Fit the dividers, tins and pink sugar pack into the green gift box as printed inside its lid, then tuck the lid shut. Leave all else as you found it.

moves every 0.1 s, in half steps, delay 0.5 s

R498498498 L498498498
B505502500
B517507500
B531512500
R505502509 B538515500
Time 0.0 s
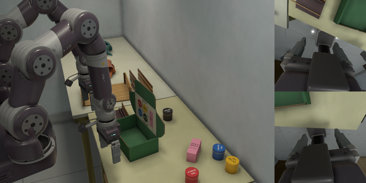C528 R464678464501600500551500414094e453553454 L436665535501600500551500414094e408546521

B535514500
B524510500
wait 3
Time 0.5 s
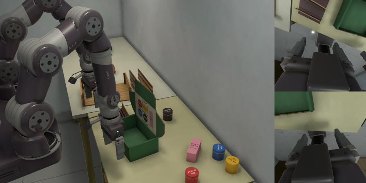C528 R469678471501600501551500414094e457553460 L441664542501600501551500414094e412546526

hold
hold
hold
hold
hold
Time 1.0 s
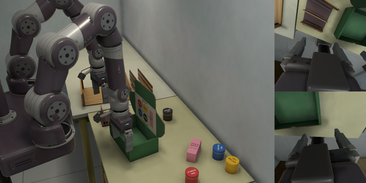C528 R474678478501600501551500414094e463553469 L447665549501600500551500414094e419545535

hold
hold
R511492493500490500500 L505502505500510500460
R528482485500476500500 L511506509500524498460
R550466472500456500500 L518512514501546496460
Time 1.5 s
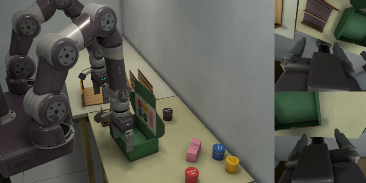C528 R475678479500600500551500414094e464553469 L448665550500600500551500414094e419546535

R570454458500436500500 L526516519501564496469
R579448452500426500500 L531518522501572494500
R587444451500422500500 L533520524501578494500
R589442449500420500500 L533522524501580494500
R587442451500422500500 L535524525499580494500
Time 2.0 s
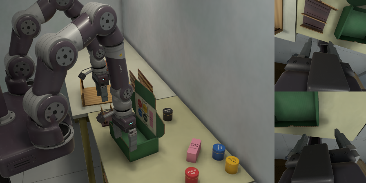C528 R479675477500600500562500421094e465552467 L449666551501600500539500408045e420547536

R580448454498428498500 L537528525499580494500
R568456460498438498500 L537532525499578494500
R544470473498460498500 L537534525497578494500
R520484486498480498500 L537532523497576496500
R507494495 L534528520497568496500
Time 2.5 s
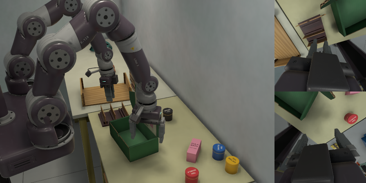C528 R501661463500600501598501480094e469545451 L458672558505600498470499404024e425553541

L528524518497558496500
L517514512498538498500
L505506505500516498500
L500500500500506498500
hold
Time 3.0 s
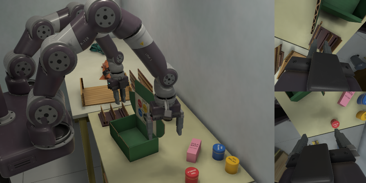C528 R514653456500600500598500520094e470543444 L469681564505599491414499448024e432566548

hold
hold
hold
hold
R496496499 L498496500
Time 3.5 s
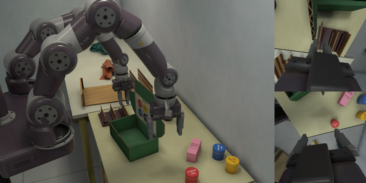C528 R514653455500600500598500520094e471543444 L473684566503599488404500471024e435572551

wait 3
L498508500
L498520500
L500534500
L500544498
L500538498
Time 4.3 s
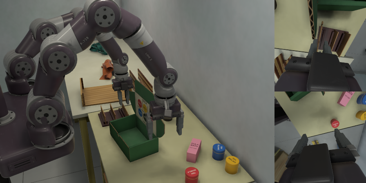C528 R514653456500600500598500520094e470543445 L473684566503599488404500471024e434572551

L498526500
L498512500
hold
L498498500
L498498500500500500476
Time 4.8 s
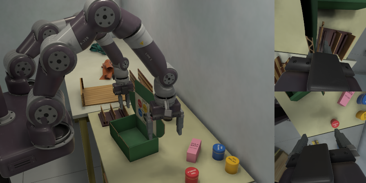C528 R514653456500600500598500520094e470543445 L473691566503599488404500471024e436578552

hold
hold
hold
hold
hold
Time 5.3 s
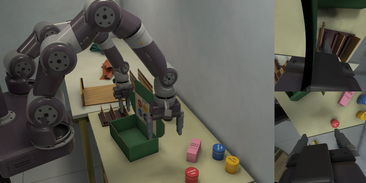C528 R514653455500600500598500520094e470543444 L473695567503599488404500471024e437581552

hold
L498490498
L498478498
L496456499
L496440498
L494430483500496500500
L490432465500494500500
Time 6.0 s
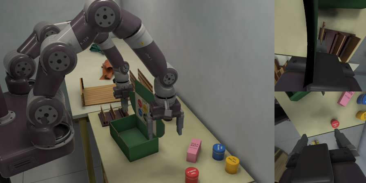C528 R514653456500600500598500520094e470543444 L473695567504599488404500471002e437581552

L490442438500492500500
L491454412500490500500
L495468395500492502500
L502480385498494502500
L521490386498492500500
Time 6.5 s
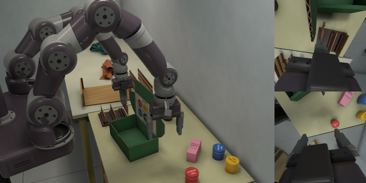C528 R514653456500600500598500520094e470543444 L472681564504599489405500469002e434571549

L534500393498490500500
L542510409498490500500
L544516425498492500500
L532518452498494498500
L515520478
